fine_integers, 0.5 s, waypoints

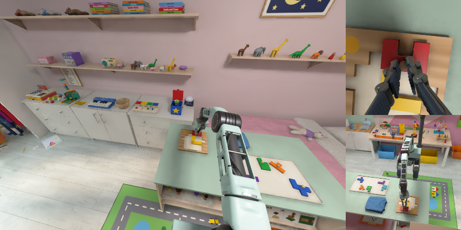R 756 60 57, 23 9 -97, 35 -94 0, 14. Base. Camera 5 150 812, 78 14 -61, 17 -98 0
75597,5957,5746,-30242,-5507,-3776,1385,0,0,0

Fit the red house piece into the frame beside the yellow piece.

75707,5887,4549,-30243,-5506,-3775,1013,-6,-21,-1
